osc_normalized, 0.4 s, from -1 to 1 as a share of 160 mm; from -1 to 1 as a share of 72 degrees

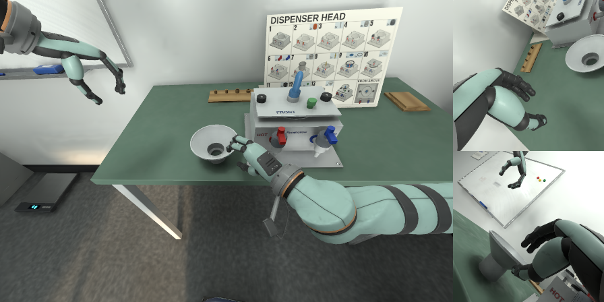R 501 45 85, 52 56 -65, 44 48 76, 30, tips 13 18 104, 20 60 105, 5 61 105. L 530 311 222, 0 0 -100, -91 42 0, 34, tips 13 -16 105, 20 -62 106, 5 -63 105. Base. Camera 263 16 382, 64 14 -75, 15 -99 -5

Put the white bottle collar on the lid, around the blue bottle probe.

[0.140, 0.156, -0.173, -0.001, 0.000, 0.007, 0.25, 0.000, 0.000, 0.000, 0.000, 0.000, 0.000, 0.000, 0.000, 0.000, 0.002, 0.000, -0.001, 0.000, 0.000, 0.000, 0.16, 0.000, 0.000, 0.000, 0.000, 0.000, 0.000, 0.000, 0.000, 0.000, 0.000, 0.000, 0.000]
